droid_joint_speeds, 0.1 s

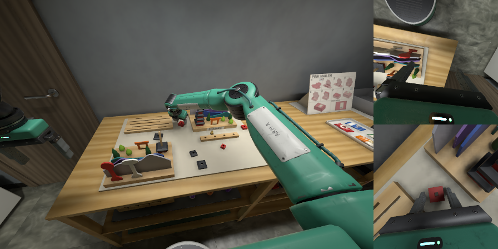R joints 98 3 -126 53 -88 65 88, 812 -85 43, 34 -25 -91, -57 -82 1, 54. L joints 116 74 -95 124 107 -102 51, 431 365 255, 0 0 -100, 0 100 0, 110. Torso joints 545. Base. Head -9 39. Camera 140 -12 566, 76 -13 -63, -16 -99 0

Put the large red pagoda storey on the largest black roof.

[-0.06, -0.02, -0.01, -0.04, -0.02, -0.03, 0.01, 0.51, 0.00, 0.00, 0.00, 0.00, 0.00, 0.00, 0.00, 0.00, 0.000, 0.000, 0.000, 0.00, 0.00, 0.00]
